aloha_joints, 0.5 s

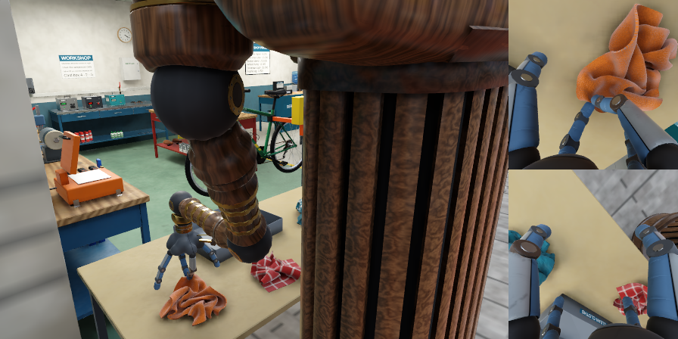R joints 91 83 -121 96 78 -60 -81, 462 -669 175, 0 0 -100, 0 100 0, 195, tips 0 -110 179, 109 0 179, 0 109 179, -109 0 179. L joints -62 33 63 73 -29 -89 -5, 649 -25 66, 1 0 -100, -99 14 -1, 0, tips 0 8 178, 116 0 177, 0 -11 179, -116 0 177. Torso joints 574. Base. Camera -330 498 789, 72 -63 -29, -66 -75 -3
[-1.089, 0.577, 1.098, 1.282, -0.499, -1.561, -0.079, 0.00, 0.000, 0.008, 0.178, 0.116, 0.000, 0.177, 0.000, -0.011, 0.179, -0.116, 0.000, 0.177, 1.597, 1.449, -2.120, 1.672, 1.368, -1.043, -1.405, 1.00, 0.000, -0.110, 0.179, 0.109, 0.000, 0.179, 0.000, 0.109, 0.179, -0.109, 0.000, 0.179, 0.574, 0.000, 0.000, 0.000]

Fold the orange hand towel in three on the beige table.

[-1.179, 0.554, 1.121, 1.483, -0.500, -1.718, -0.105, 0.00, 0.000, -0.021, 0.157, 0.115, 0.000, 0.177, 0.000, 0.031, 0.145, -0.116, 0.000, 0.177, 1.596, 1.449, -2.120, 1.671, 1.368, -1.043, -1.405, 1.00, 0.000, -0.110, 0.179, 0.109, 0.000, 0.179, 0.000, 0.109, 0.179, -0.109, 0.000, 0.179, 0.574, 0.000, 0.000, 0.000]
